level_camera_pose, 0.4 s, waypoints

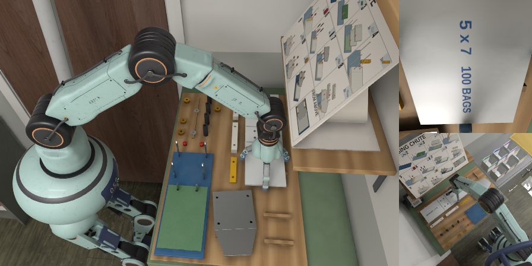R 155 903 609, 1 100 0, 81 -1 -59, 141, tips 0 -82 146, 72 42 146, -62 36 147. Base. Camera 932, -5 76 65, 100 6 0
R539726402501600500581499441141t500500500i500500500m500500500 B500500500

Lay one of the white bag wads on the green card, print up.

R539725402503600500581497441123t500509502i491494503m508495502
